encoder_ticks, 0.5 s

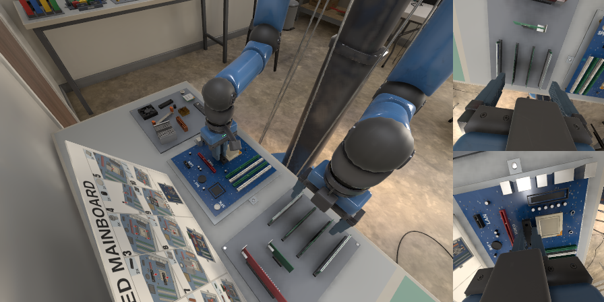R joints -26 6 90 0 -97 115, 438 -43 45, 0 0 -100, -100 -1 0, 15. L joints 8 -3 116 0 -113 -8, 399 262 126, 0 0 -100, 0 -100 0, 94. Torso joints 786. Base. Camera 675 271 556, -40 -47 -78, -78 62 3
1755,2122,3075,2048,946,3361,15,2142,2009,3371,2048,763,1954,94,786,0,0,2048

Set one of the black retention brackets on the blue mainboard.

1757,2121,3060,2048,961,3359,8,2142,2009,3371,2048,763,1954,94,786,0,0,2048
